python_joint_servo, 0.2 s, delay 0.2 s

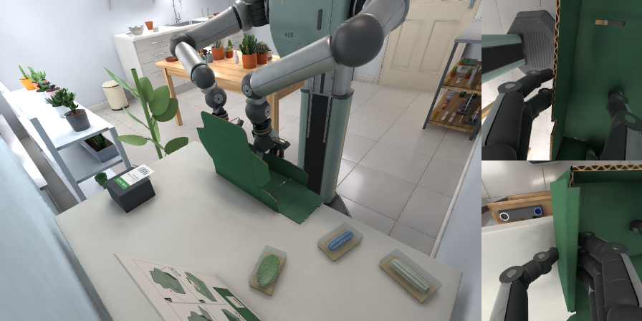R joints 70 39 -92 108 -66 -19 67, 466 -103 834, 9 21 -97, 6 97 22, 4, tips 0 -11 142, 23 13 143, 0 10 146, -23 9 149. L joints 88 13 -115 99 -67 8 -10, 391 40 835, -25 1 -97, 97 -8 -25, 62, tips 0 76 144, 23 -19 149, 0 -3 144, -23 -22 147. Torso joints 771. Base. Camera 999 488 1386, -58 -57 -58, -66 75 -9
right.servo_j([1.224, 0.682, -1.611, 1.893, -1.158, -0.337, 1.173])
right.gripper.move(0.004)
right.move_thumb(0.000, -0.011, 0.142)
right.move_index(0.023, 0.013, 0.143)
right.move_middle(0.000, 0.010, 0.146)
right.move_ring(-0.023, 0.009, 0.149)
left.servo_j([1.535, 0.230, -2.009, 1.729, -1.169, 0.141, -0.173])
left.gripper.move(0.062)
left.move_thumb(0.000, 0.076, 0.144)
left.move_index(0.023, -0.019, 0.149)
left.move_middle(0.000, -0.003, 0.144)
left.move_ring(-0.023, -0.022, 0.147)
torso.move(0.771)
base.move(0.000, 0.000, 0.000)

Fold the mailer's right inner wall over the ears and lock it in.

right.servo_j([1.161, 0.799, -1.574, 1.924, -1.006, -0.282, 1.048])
right.gripper.move(0.000)
right.move_thumb(0.000, 0.002, 0.135)
right.move_middle(0.000, -0.002, 0.141)
right.move_ring(-0.023, -0.011, 0.141)
left.servo_j([1.512, 0.211, -2.024, 1.660, -1.179, 0.207, -0.215])
left.gripper.move(0.047)
left.move_thumb(0.000, 0.065, 0.148)
left.move_index(0.023, -0.020, 0.149)
left.move_middle(0.000, 0.001, 0.142)
torso.move(0.770)
